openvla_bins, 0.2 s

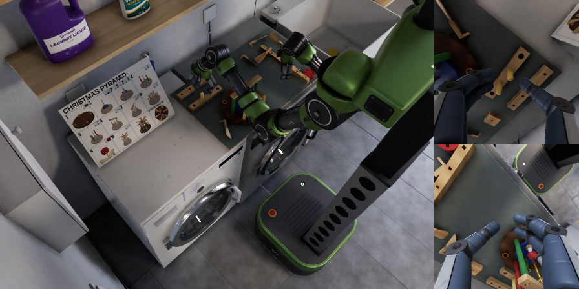R 301 -323 1589, 1 56 83, 6 83 -56, 21, tips 0 -19 145, 12 19 147, -12 19 147. L -66 -248 1553, 0 52 85, -96 -25 15, 39, tips 0 28 145, 12 -27 147, -12 -28 147. Base. Camera 2198, 1 -51 -86

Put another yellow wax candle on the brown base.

128 128 128 128 128 128 42 128 128 128 128 128 128 128 128 128 126 126 138 129 127 127 78 128 128 128 128 128 128 128 128 128 128 128 128
